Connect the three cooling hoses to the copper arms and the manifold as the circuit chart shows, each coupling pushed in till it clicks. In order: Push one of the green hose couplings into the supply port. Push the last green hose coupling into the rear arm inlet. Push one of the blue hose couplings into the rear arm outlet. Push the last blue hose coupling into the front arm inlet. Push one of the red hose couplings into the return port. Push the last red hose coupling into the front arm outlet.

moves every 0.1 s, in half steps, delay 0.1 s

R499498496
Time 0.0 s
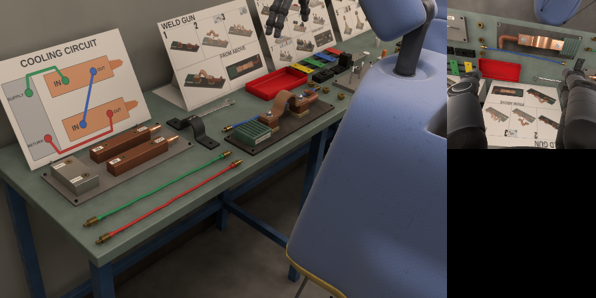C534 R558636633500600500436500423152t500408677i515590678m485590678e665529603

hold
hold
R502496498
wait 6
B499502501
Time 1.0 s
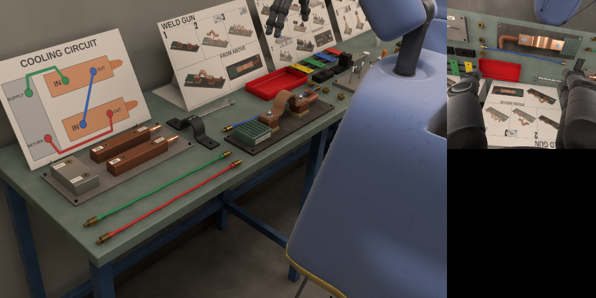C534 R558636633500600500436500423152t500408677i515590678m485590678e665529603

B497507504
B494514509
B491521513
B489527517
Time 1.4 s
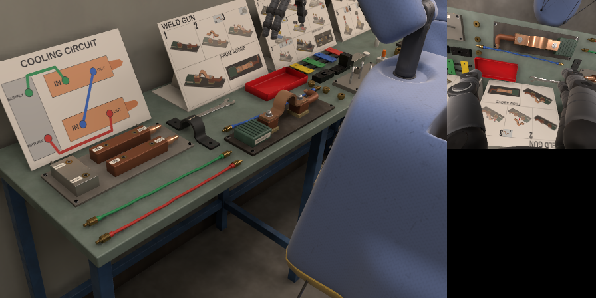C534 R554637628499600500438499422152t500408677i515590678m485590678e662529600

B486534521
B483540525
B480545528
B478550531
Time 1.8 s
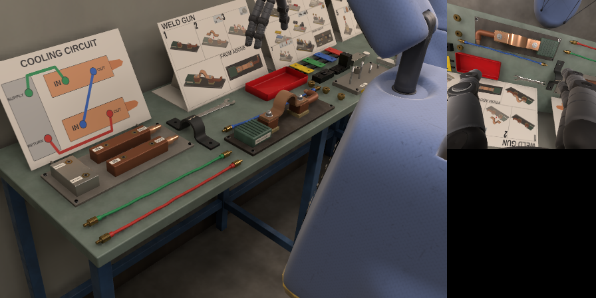C534 R538636608500600500443500418152t500408677i515590678m485590678e649529589

B476555534
B475558536
B473561538
B472563540
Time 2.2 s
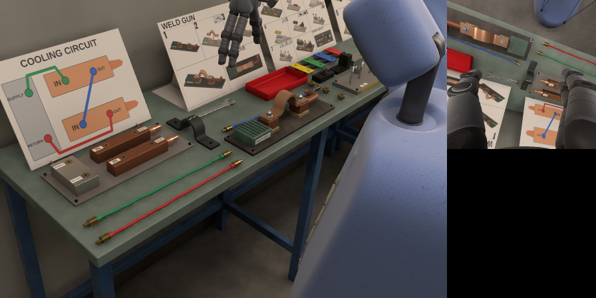C534 R516636575500600500452500412152t500408677i515590678m485590678e630529569

B471565541
B471566541
B471565541
B471564540
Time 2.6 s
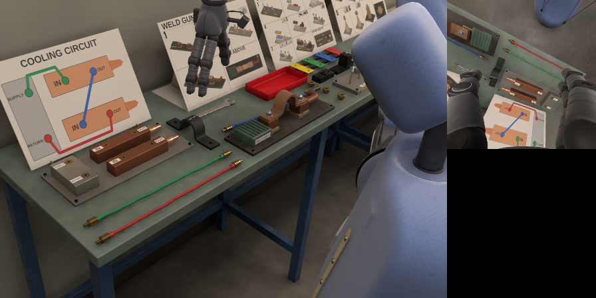C534 R496636534500600500463500407152t500408677i515590678m485590678e609529542

B472563539
B473561538
B475558536
B477554534
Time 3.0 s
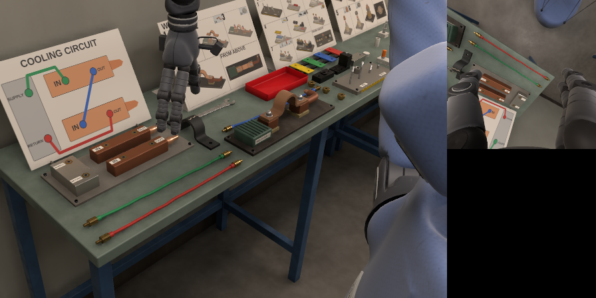C534 R481636493500600500474500403152t500408677i515590678m485590678e592529513

R502498498 B478549531
B480544528
B483539524
B486533520
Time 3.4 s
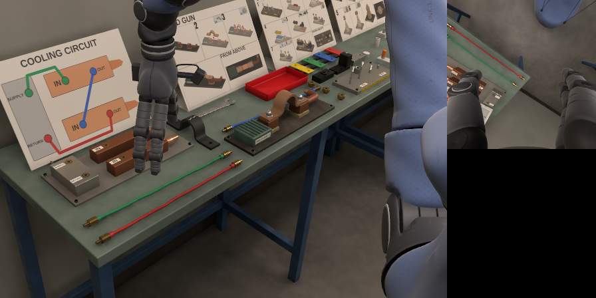C534 R473636460500600500483500401152t500408677i515590678m485590678e581529490

B489527517
B492520513
B495513508
B497506503
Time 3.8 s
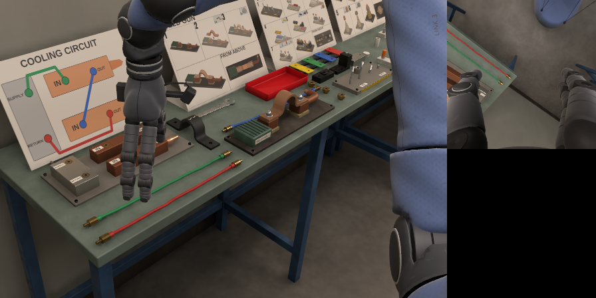C534 R470636443500600500488500401152t500408677i515590678m485590678e576529476

hold
hold
hold
hold
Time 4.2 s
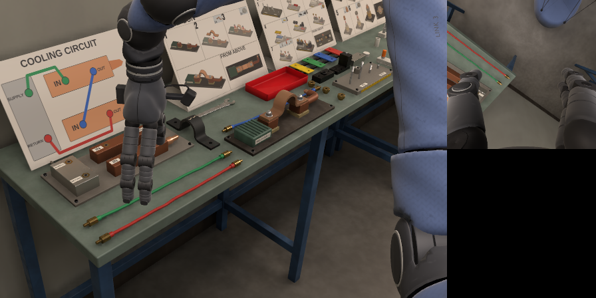C534 R470637442500600500488500401152t500408677i515590678m485590678e576529474

hold
hold
hold
R494514513500502500500t500502500i500498500m500498500e487526527
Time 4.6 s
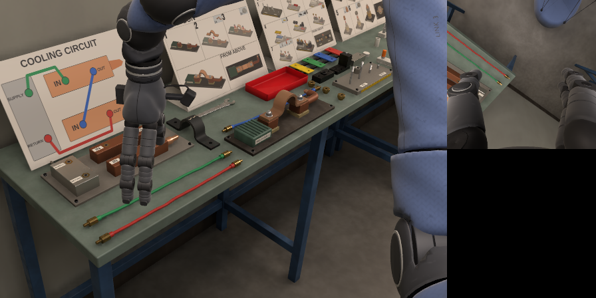C534 R470636441500600500488500401152t500408677i515590678m485590678e576529474

R488530531500504500500t500511500i500489500m500489500e474546548
R481548548500506500500t500512500i500488500m500488500e470548546
R476556557502506500500t500510499i500489499m500489499e470538534
R477558559502506500500t500508499i500490499m500490499e471534528
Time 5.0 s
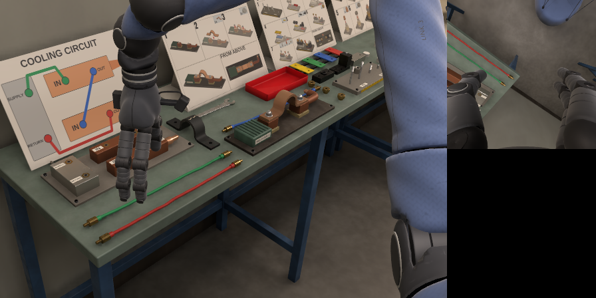C534 R466645450500600499485499401137t500419677i515579679m485579679e572536481

R477558559502506500500t500507500i500489500m500489500e471534528
R475558564502506502500t500506500i500488500m500488500
R473560564504508501500t500506500i500488500m500488500
R475560564504508501500t500507500i500488500m500488500
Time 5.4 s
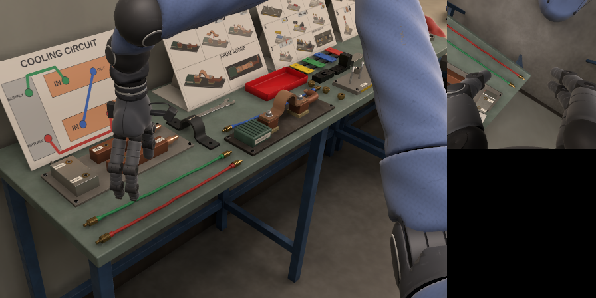C534 R460658464501600500480500402115t500428677i515565678m485565678e565543486

R475560562502506502500t500508500i500488500m500488500
R475558562502506502500t500509500i500488500m500488500
R476554557502506502500t500509500i500488497m500488497
R482542544502506500500t500509500i500488491m500488491
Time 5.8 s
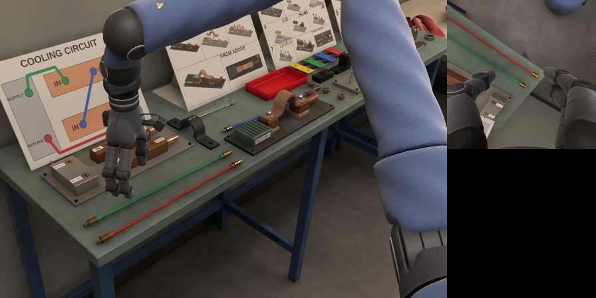C534 R454672478502600501475501403090t500438677i515551678m485551678e558550491

R488528531t500509500i500487485m500487485
R495512515502502502500t500509500i500488486m500488486
Rt500511495i500489491m500489491
Rt500512490i500490496m500490496
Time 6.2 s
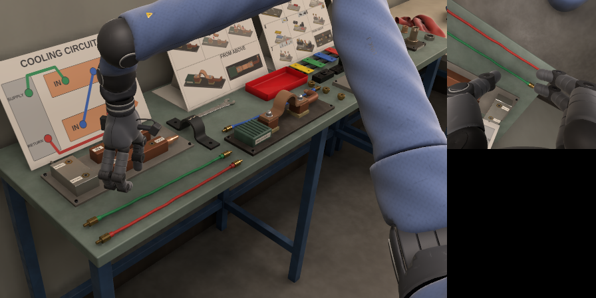C534 R452678484502600501472502404062t500449677i515534662m485534662e554553492

Rt500512486
Rt500513486i500495499m500495499
Rt500510491i500497500m500497500
R501494496t500507496
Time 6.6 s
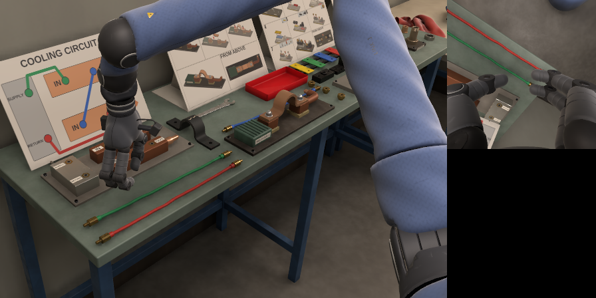C534 R452678484502600501473502404037t500466661i515525660m485525660e554553492

Rt500505499
R503494495t500505500
hold
hold
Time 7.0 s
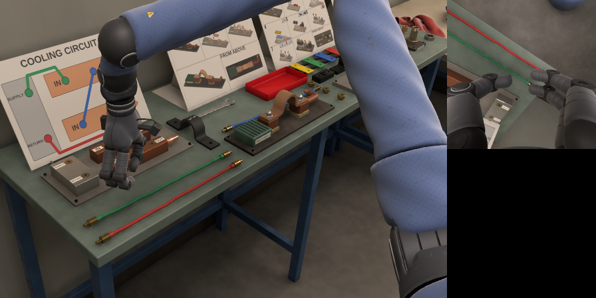C534 R452677484502600501473502404029t500473658i515524660m485524660e554553492

hold
R491500498498484502500
R479502498497466505500
R467506498495450507500
R459508500494438509500
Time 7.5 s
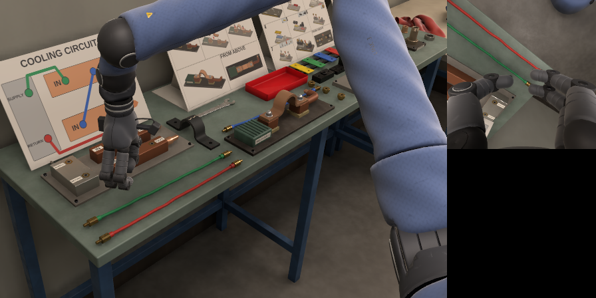C534 R450678484500600500485500401027t500474658i515524660m485524660e553553492

R457510500494430511500
R455512500494428513500
R457524498497432515500
R461538497497440515500
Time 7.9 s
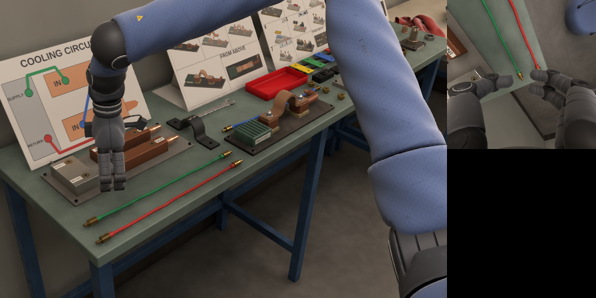C534 R440681484495600494535497406027t500474658i515524660m485524660e549554491

R475556497498462511500
R489568496499482506500
R497562496
R501544496
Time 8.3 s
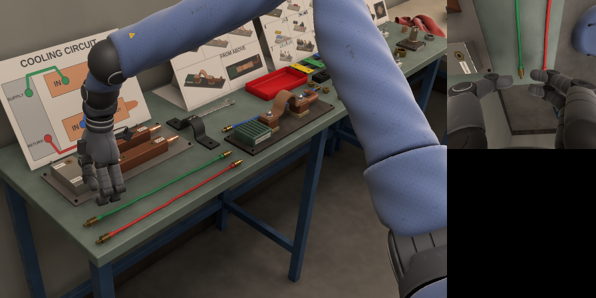C534 R433693484490599491562499422027t500474658i515524660m485524660e543559492

R501520496
hold
hold
hold
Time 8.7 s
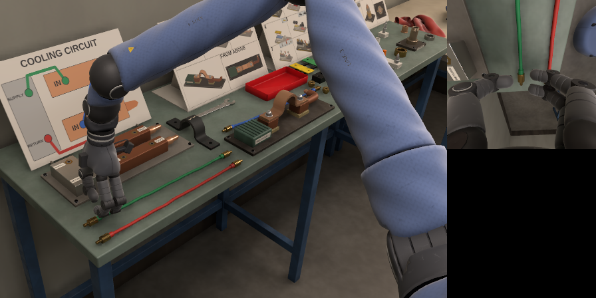C534 R433700484490599490562499422027t500474658i515524660m485524660e542562494

hold
R502516498
R501532496
R501536494
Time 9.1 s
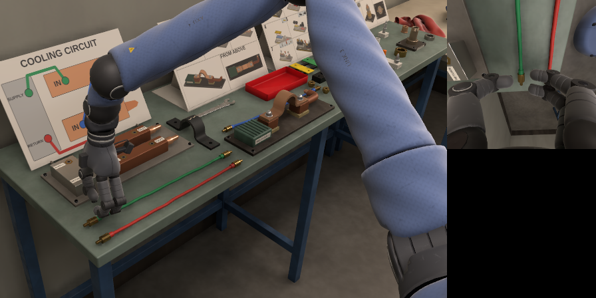C534 R433701484490599491562499422027t500474658i515524660m485524660e541563494

R499530494
R499524494
R499520496
R501512496
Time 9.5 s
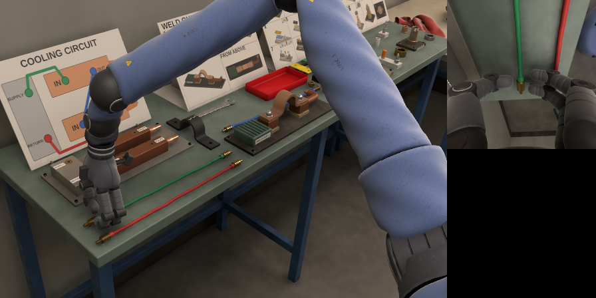C534 R432708483490599490562499422027t500474658i515524660m485524660e538566495

R502502498
hold
Rt500504500i500496500m500495500
hold
Ri500496500m500495500
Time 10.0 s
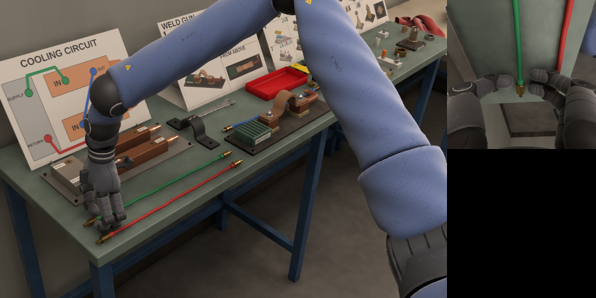C534 R432711483490599491562499422026t500475658i515523660m485523660e537567495

Rt500503500i500496501m500495500
Rt500503500i500496501m500495500
Rt500503500i500496501m500495500
Rt500504500i500495500m500495500
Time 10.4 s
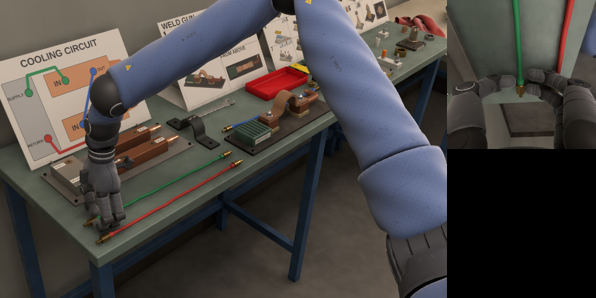C534 R432711483490599491562499422015t500479658i515518660m485517660e537567495

Rt500499500i500495500m500499500
Ri500495500
Ri500495500
Ri500496500
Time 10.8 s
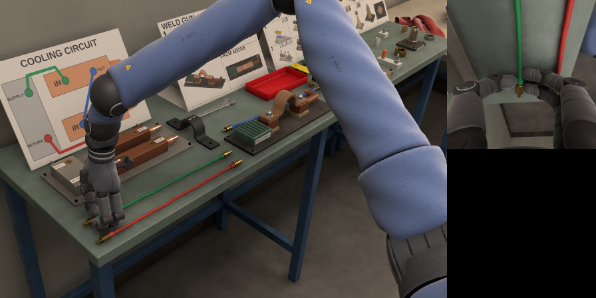C534 R432711483490599491562499422011t500480659i515512660m485515661e537567495

Rt500502500i500501500m500499499
Rt500508497i500497498m500494497
Rt500514493i500492495m500489494
Rt500517490i500488493m500486493
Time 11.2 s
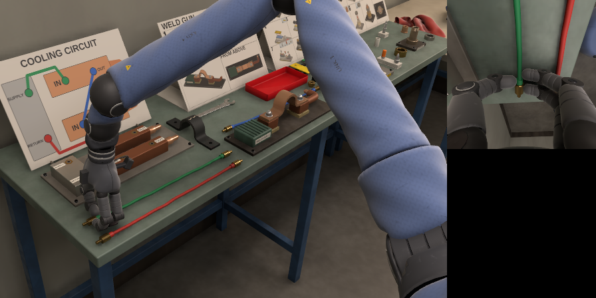C534 R432711483490599491562499422009t500481658i515510659m485514660e537567495

Rt500516491i500488493m500486493
Rt500516491
Rm500485493
Rt500516490i500488493
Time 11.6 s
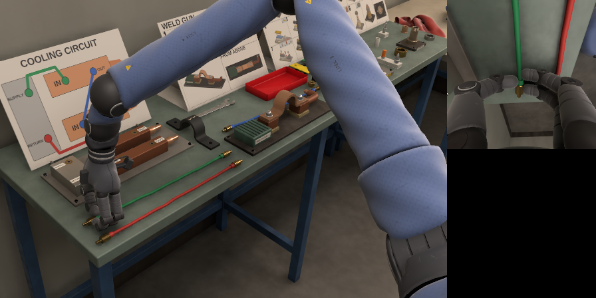C534 R432711483490599491562499422005t500483658i515508659m485513659e537567496

hold
Rt500517490i500488493
hold
R502492498
R502486498
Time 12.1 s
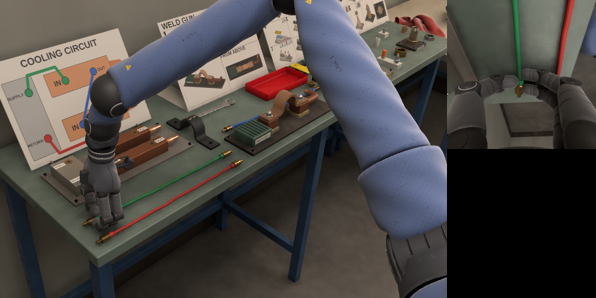C534 R432711483489599490562499422005t500483659i515508660m485513660e537567496

R502476498
R502464498
R498448502507498505500
R494428511519494517500
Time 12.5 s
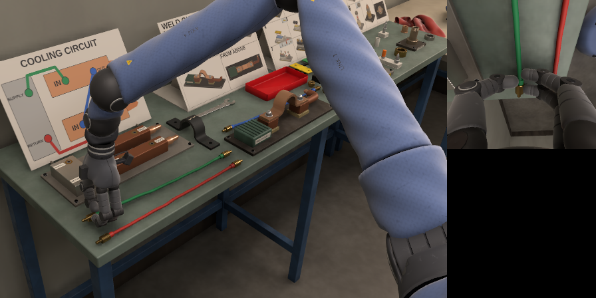C534 R432706483489599490562499422005t500483659i515508660m485513660e539565495

R488430523534488528500
R486450531544484537500
R482468536552484539500
R481474538556484538500
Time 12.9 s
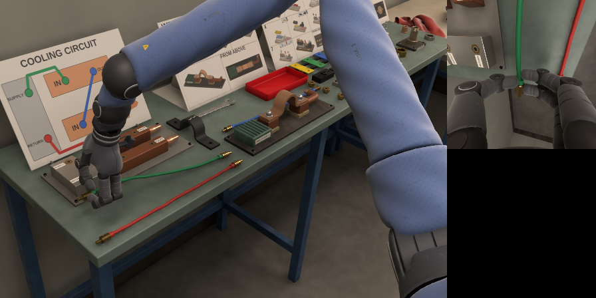C534 R429694488471595510566528430005t500483659i515508660m485513660e549557494

R478474537558482536500
R478476537561482531500
R481478538563480523500
R479478539564478516500e469526508
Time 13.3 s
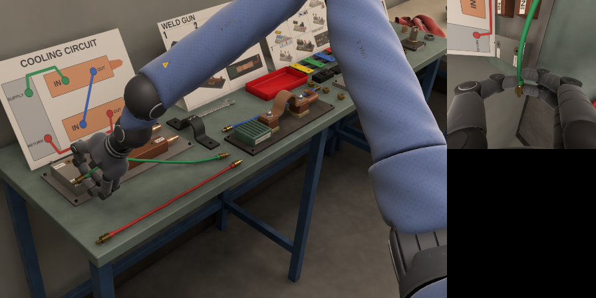C534 R424688498445573541561568459005t500483659i515508660m485513660e550554492

R477480541565478508500e471544520
R478484545565478498500e463536509
R477486541565478490500e467534510
R478484537564478484500e477538517
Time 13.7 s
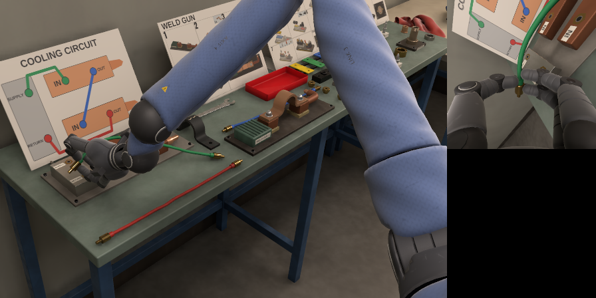C534 R418684508433546559560580505005t500483659i515508660m485513660e544559492

R481486538563480478500e475528509
R481488538562482474500e469518500
R478486535562484472500e464510491
R478488535560486470500e461510487
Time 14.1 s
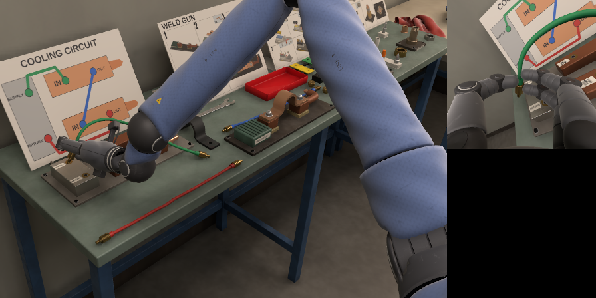C534 R413680517430528566567556548005t500483659i515508660m485513660e539563493

R476494535556488471500e457512486
R476508537550492472500e448516485
R476518533540494474500e449520487
R476524523527494481500e458526494
